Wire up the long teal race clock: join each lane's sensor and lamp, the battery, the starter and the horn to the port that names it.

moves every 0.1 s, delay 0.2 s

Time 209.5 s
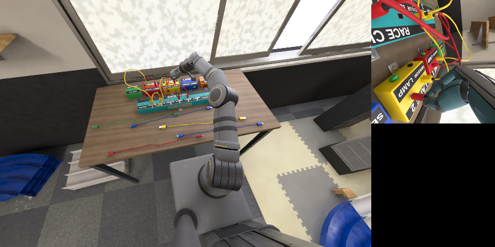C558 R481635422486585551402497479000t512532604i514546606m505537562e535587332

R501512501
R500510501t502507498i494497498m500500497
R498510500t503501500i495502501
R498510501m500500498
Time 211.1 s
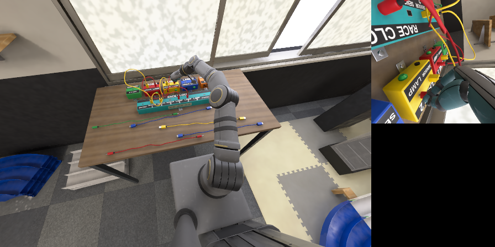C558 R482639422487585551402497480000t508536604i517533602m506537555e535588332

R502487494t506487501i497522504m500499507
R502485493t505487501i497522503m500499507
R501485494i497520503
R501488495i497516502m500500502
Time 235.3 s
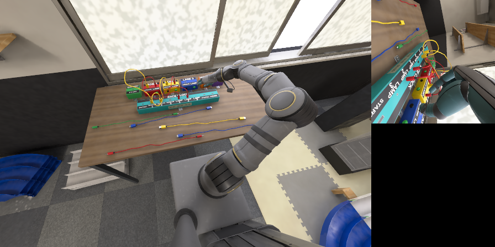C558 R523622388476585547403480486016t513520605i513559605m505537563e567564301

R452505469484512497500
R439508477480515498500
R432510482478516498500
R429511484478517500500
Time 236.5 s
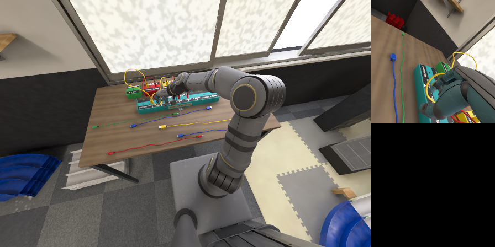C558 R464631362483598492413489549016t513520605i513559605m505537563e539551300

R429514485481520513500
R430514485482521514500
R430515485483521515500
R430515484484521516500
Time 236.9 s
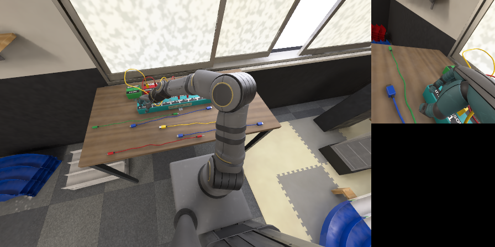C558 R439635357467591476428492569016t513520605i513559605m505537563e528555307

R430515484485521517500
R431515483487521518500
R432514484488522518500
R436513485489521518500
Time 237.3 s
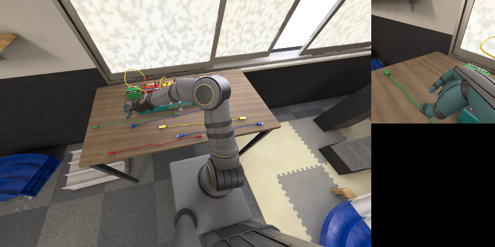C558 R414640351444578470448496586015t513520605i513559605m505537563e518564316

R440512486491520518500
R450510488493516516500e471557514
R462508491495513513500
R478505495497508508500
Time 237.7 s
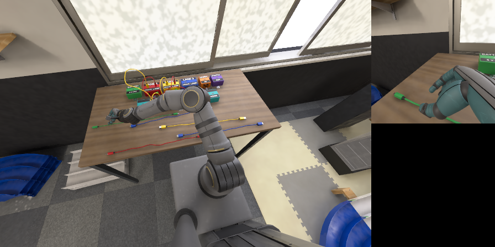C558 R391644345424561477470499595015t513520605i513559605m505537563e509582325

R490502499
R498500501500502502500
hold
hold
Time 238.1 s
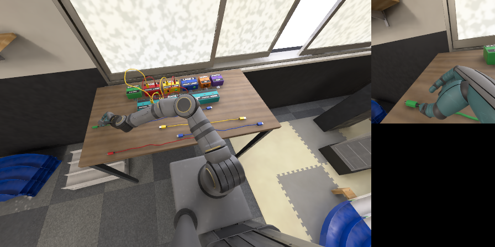C558 R383645344417553482479501598015t513520605i513559605m505537563e502593327

hold
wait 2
R494503499t500501500i500499500
R486508498t500505499i500495499m500500499
R478513497t500502500i500498500m499500500
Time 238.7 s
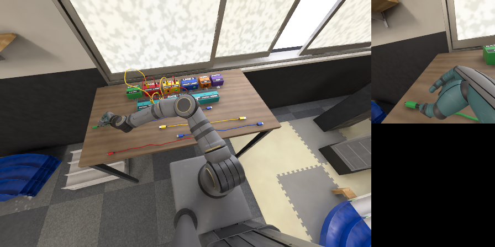C558 R383645344417553483480500598015t513520605i513559605m505537563e502594327

R474516496t500503500i500497500
R476516496t500507499i501493499m500500498
R480515496t500501500i500499500m501500500
R487513497t500505499i500494499m500500499
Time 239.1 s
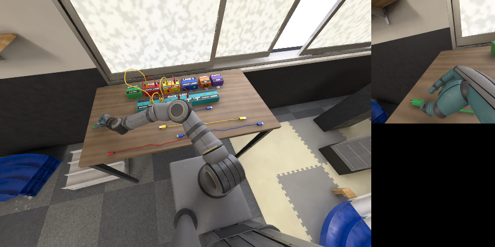C558 R376650343417553482479500598010t513524604i513555605m505537562e496598324

R492510499t500497501i500502501m500500501
R496505500500500501500
Rm500500501
Ri499503500
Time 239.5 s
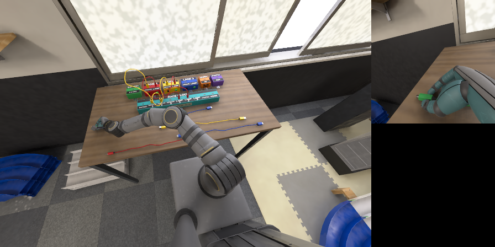C558 R371654342417553483480500598006t513526604i513552605m505537562e490603321

Rt498502500i499498500
Rt499505500i500496500
hold
Rt499506500i500494500
Rt499503499i500497499
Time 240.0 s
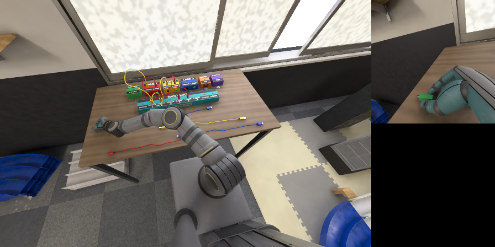C558 R370654342416552482479500598006t514526605i513552606m505537562e489604321

Rt500508497i501492497m500500499
Rt500513495i502487495m500500497
Rt500514495i502486495
R501499499t500514495i502485495m500500497
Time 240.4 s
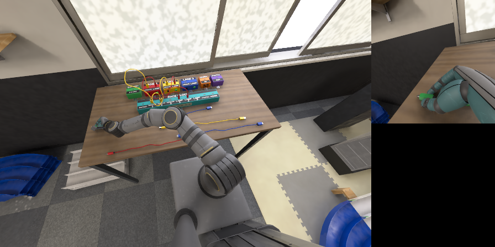C558 R370654342416552482479500598003t514529605i513550606m505537562e489604321

R501489500m500500497
R501477500
R501466500t501512496i502488495m500500497
R501464500t500507498i501492497e504480500
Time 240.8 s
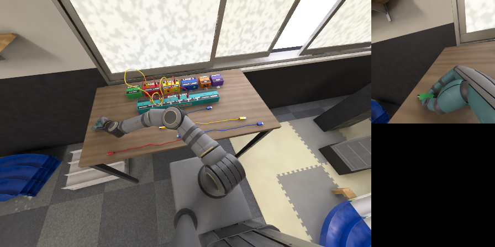C558 R370654342417552482479500598001t513530604i513549606m505537558e489603320

R501474500t500506498i501494498m500500498
Rm500500498
Rt501507498
hold
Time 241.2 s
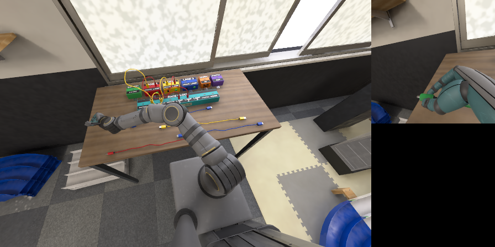C558 R370643342417552482479500598002t513529604i513550605m505537555e491597320

hold
hold
hold
hold
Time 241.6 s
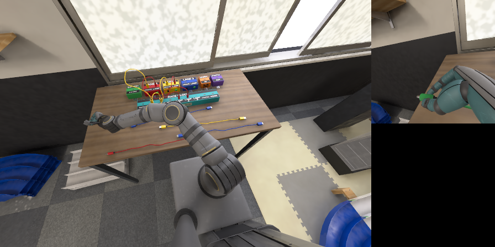C558 R371642342417552482479500598002t513529604i513550605m505537554e491596321

R512496498501493499500
R524492495501486497500
R539488492502476495500
R548487490503470493500t501508497i501492497
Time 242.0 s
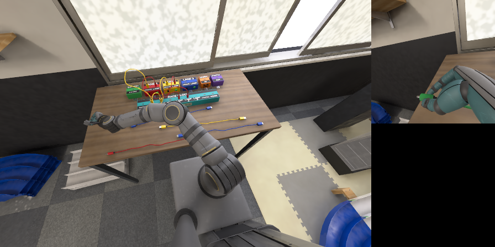C558 R371642341417553481478500598002t513529604i513550605m505537554e492596321

R552488492506467491500t501510497i501491497
R553488495508467489500t502511496i502489496m500501499
R550488500510468487500t502512496i502488496
R547488504512470486500t502514495i502487495
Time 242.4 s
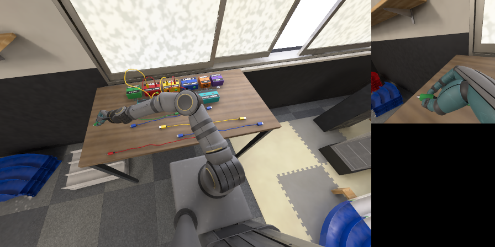C558 R385639338430559460450499586002t513529604i513550605m505537554e505583324

R543488508515472485500i502486495
R540489511518473485500
R536490514521474486500
R533491517524476487500
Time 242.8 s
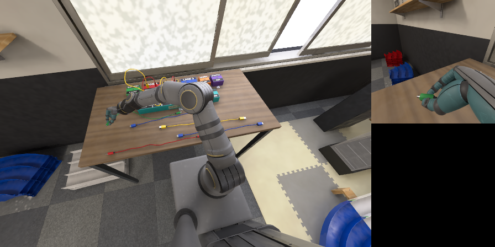C558 R402636338456574449423498564002t514530604i513549605m505538553e508569317

R530491519526478488500
R529491520527479489500
R527492521528480491500
R525493522529480493500
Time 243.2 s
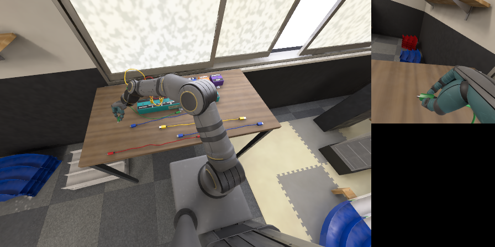C558 R414633343482591463408497539002t514529604i513549605m505538553e508564312

R524494523530481494500t501512497i502488496
R524495524531482496500t501507498i501492497
R524495525531483498500t501506499i501494498
R523496525531484499500t501506498m500500501
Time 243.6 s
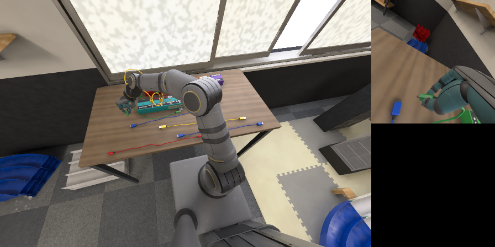C558 R423631352496600493401497515002t514529604i513549605m505538553e511561309

R522498525530485500500
R520500524528486502500
R516503524523488503500
R512506524518490503500
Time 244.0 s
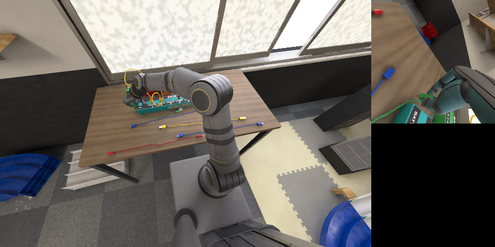C558 R431630361496596529400498494003t514529605i513550605m505538554e516557307

R507511523512493502500
R503513522508496501500
R500513518
R499512514
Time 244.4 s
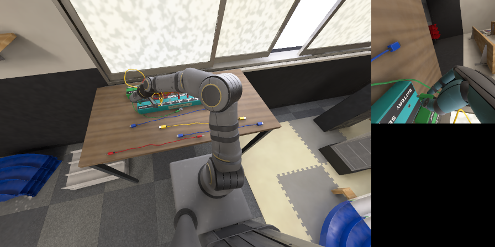C558 R435632370488586550402498481003t514529604i513550605m505538554e522558311

R499508509
hold
hold
hold
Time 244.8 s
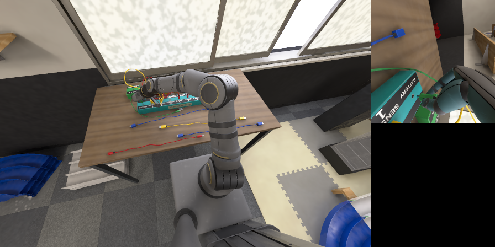C558 R435636375487584552402498480003t514529604i513550605m505538554e522562315

hold
hold
hold
hold
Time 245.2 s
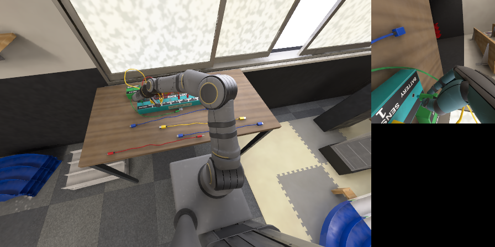C558 R434636376487584552402498480003t514529604i513550605m505538554e522563316

R500501500500500501500
R500503500
R500504501
R500503501500500501500
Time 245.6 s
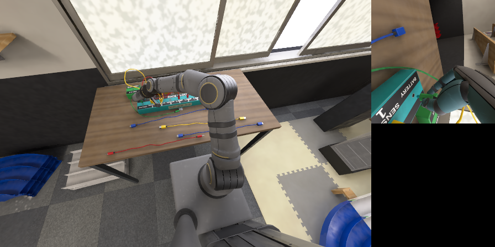C558 R434636376487584552402498480003t514529604i513550605m505538554e522563316

R500503500
R500503500
R500504500
R501504500
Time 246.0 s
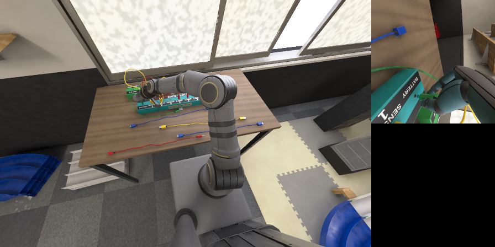C558 R434638376486584552402497480003t514529604i513550605m505538554e522564317

R501503500
hold
Rt501507498i501493498m500499500
Rt501509498i501491497
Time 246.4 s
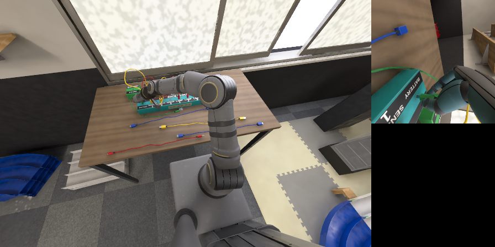C558 R434639376486584552402497480003t513529604i513550605m505538554e522564317

Rt502510497i502490496m500500499
Rt502512496i502488495
R501499501t502513496
R501498500500500501500t503513496i502488496
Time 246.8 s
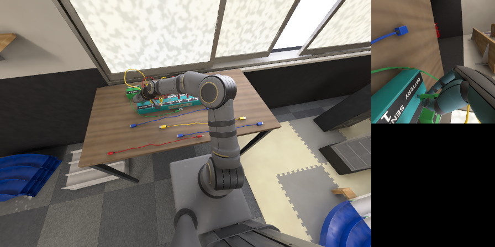C558 R434639376486584552402497480002t513529604i513549605m506537554e522564317

R501499500503500505500
R501500500505500509500t502509497i501492497
R501501501505500509500t501505498i500495498
R501503501t502506498i501493498
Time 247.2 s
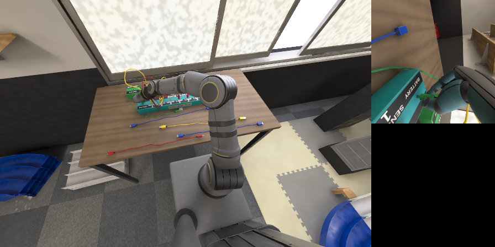C558 R434639376485584553402495480002t513529604i513549605m506538553e523564318

R500504501t502508498i501492498
R500505500t502507498i501494498m500500501
Rt502509498i501492498
R500499500t503510497i501491497m499500500
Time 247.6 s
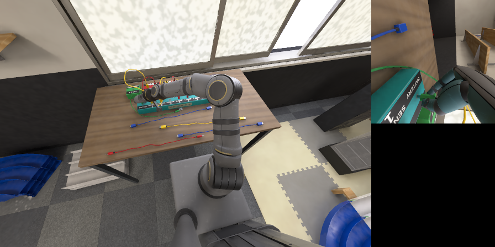C558 R434639376479580557403489479003t513529604i513549605m506538553e529567321

Rm500500499
Ri502490496
hold
hold
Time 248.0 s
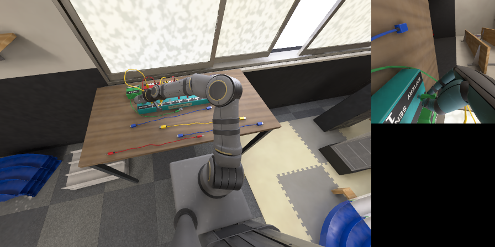C558 R434639376479580557403489479002t513529604i513550605m505538553e529567321

hold
R500501501t502506499i500495499
Rm500500501
R500502501
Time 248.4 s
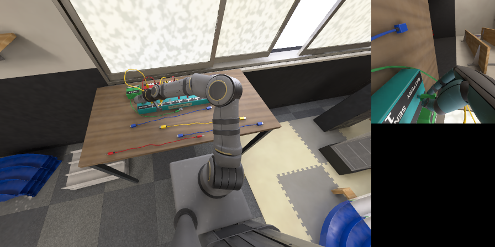C558 R434639376479580557403489479002t513529604i514549605m506538553e529567321

Rt503507498i501493498m500500502
Rt503508497i501492497m500500501
R501502500t503509497i501491497m500500499
Rt504511497i502490497
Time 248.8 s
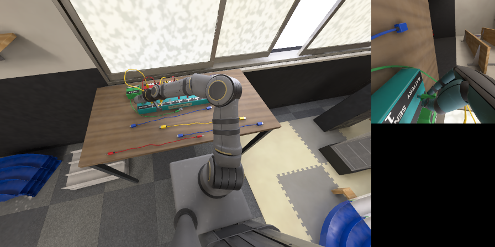C558 R434640376479580557403489479002t513529605i513550606m506538554e528567321

Rt504512496i502489496
Ri502488496
R500502500
R500503500
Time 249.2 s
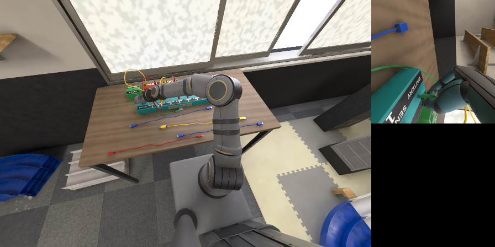C558 R434640376479580557403489479002t513530604i513550605m506538553e529568321

R500505501
R501506501
R501507500
hold
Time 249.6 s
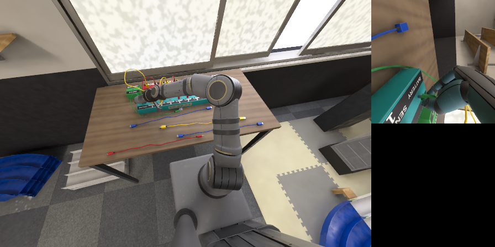C558 R434640376479579557403489479002t513530604i513549605m506538553e529568321

hold
hold
R501506501t505513496i502486495
R501507501t506514495i503484494
R501508501t506515495
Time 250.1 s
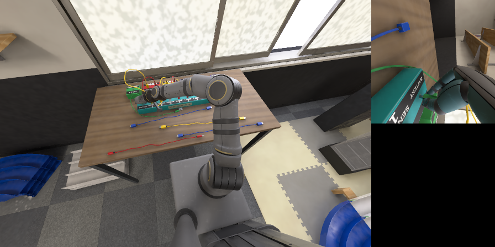C558 R434641376479579557403489479001t512530604i513550605m506538553e529568322

R501509501
Rt504514495
Rt499507497i501493497
Rt499508497i501491496
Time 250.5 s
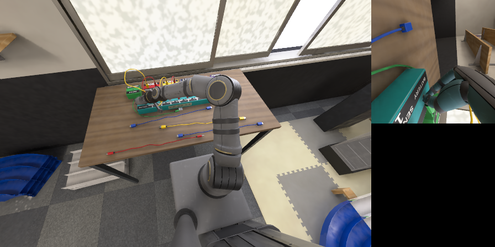C558 R434642376479580557403489479000t515536603i515543604m506538553e529569322

Rt498497502i499502502m500499509
Rt499499502i499500501
Ri500498501
R500500501t500500501i501496499
